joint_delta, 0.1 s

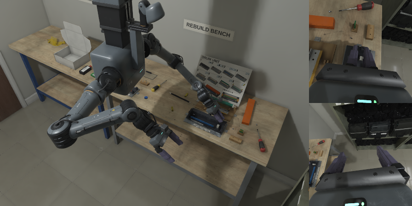R joints 48 90 -34 136 -63 -25 -50, 484 -380 423, 77 0 -64, 0 -100 0, 94. L joints 22 42 -46 94 -14 -39 -117, 600 239 88, 72 -12 -68, -16 -99 0, 20. Torso joints 579. Base. Camera 690 -1013 1316, -32 67 -67, 91 42 -2

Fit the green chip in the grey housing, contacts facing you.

R500502499500502500499500 L567452496391480541479500
